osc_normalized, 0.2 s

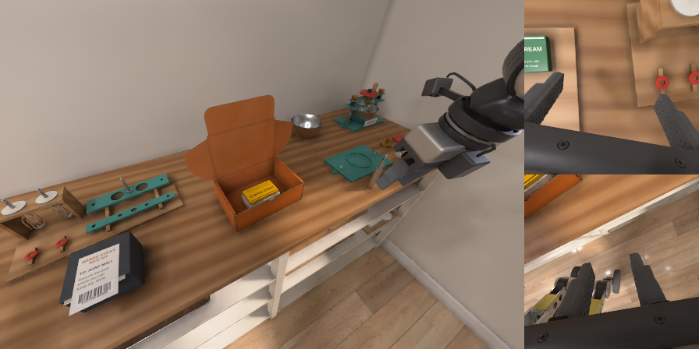R 372 -244 246, 25 14 -96, 27 -96 -7, 41. L 284 661 114, 37 10 -92, 25 -97 -1, 102. Base. Head 0 42. Camera 123 0 485, 74 0 -67, 0 -100 0

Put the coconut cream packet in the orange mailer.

[0.000, 0.000, 0.000, 0.000, 0.000, 0.000, 0.26, -0.105, 0.309, -0.086, 0.014, -0.074, 0.154, -0.93, 0.000, 0.000, 0.000, 0.000, 0.000]
